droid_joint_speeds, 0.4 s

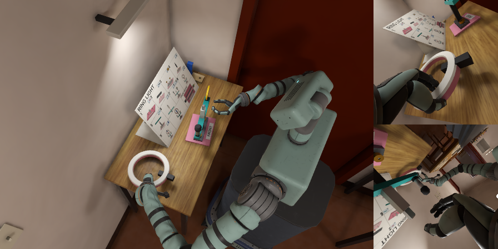R joints 2 57 -28 142 31 -11 -69, 376 -117 267, 96 28 -1, -28 96 0, 24, tips 13 21 105, 20 58 106, 6 57 105. L joints 24 60 -32 96 92 -57 -11, 467 295 63, -1 0 -100, -68 73 0, 19, tips 13 -23 104, 20 -54 105, 5 -54 106. Torso joints 278. Base. Camera 121 570 1364, 25 -42 -87, -86 -52 1

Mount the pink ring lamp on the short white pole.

[-0.01, 0.00, 0.00, 0.01, 0.00, 0.00, 0.00, 0.45, 0.000, -0.029, 0.000, 0.000, 0.028, 0.000, 0.000, 0.031, 0.000, -0.15, 0.05, 0.10, 0.44, -0.69, 0.13, 0.67, 0.95, 0.000, 0.000, 0.000, 0.000, 0.000, 0.000, 0.000, 0.000, 0.000, -0.001, 0.000, 0.000, 0.000]
